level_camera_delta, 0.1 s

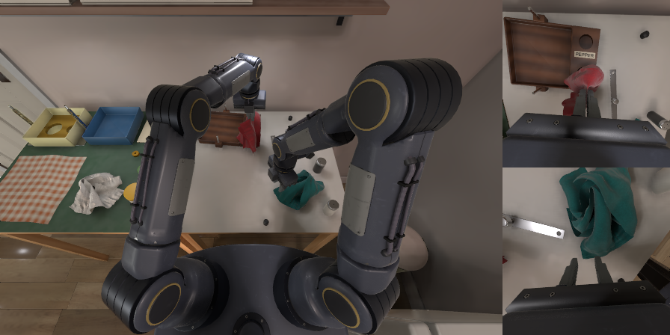R 100 656 352, 0 100 0, 44 0 -90, 32. L -1 564 598, 4 99 13, 100 -3 -9, 3. Base. Head 0 57. Camera 716, 0 84 54, 100 0 0

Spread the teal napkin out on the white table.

R500500500 L492505531500501497503 B500500500 E501500
